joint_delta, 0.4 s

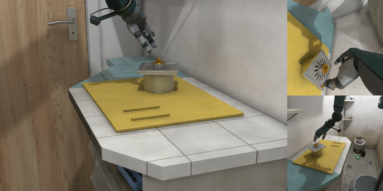R joints -31 65 107 -40 -43, 547 277 1000, 47 -20 -86, 44 90 3, 38, tips 15 10 125, 15 84 126, 7 44 74. Torso joints 936. Base. Camera 276 -839 1186, 21 94 -28, 98 -22 -1

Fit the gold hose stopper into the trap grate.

R499427653422501501t500499500i500501500m500500501 B500500500
